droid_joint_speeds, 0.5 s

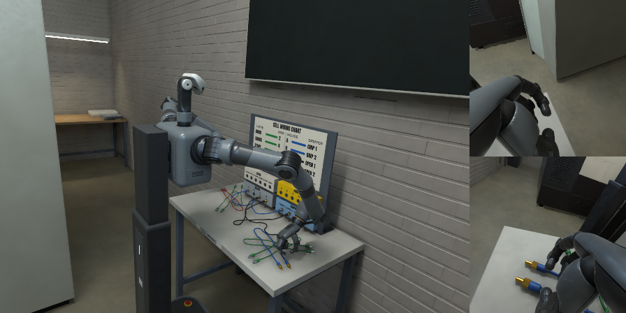R joints 68 70 -118 74 -63 80 30, 350 -427 44, -13 -28 -95, -94 35 3, 13, tips 17 26 108, 26 67 109, 6 44 75, -13 40 67. L joints 101 92 -124 110 -88 90 40, 372 418 224, 23 44 -87, 97 -4 24, 8, tips 17 -29 107, 25 -64 108, 6 -43 74, -13 -40 67. Torso joints 744. Base. Camera -539 -1183 807, 57 77 -27, 81 -58 6

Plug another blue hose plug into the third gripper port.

[-0.20, -0.24, 0.01, -0.38, 0.10, 0.06, -0.22, 0.86, 0.000, 0.000, 0.000, 0.000, 0.000, 0.000, 0.000, 0.000, 0.000, 0.000, 0.000, 0.000, 0.00, 0.01, 0.00, 0.00, 0.00, 0.00, 0.00, 0.92, 0.000, 0.000, 0.000, 0.000, 0.000, 0.000, 0.000, 0.000, 0.000, 0.000, 0.000, 0.000, 0.000, 0.000, 0.000, 0.000]
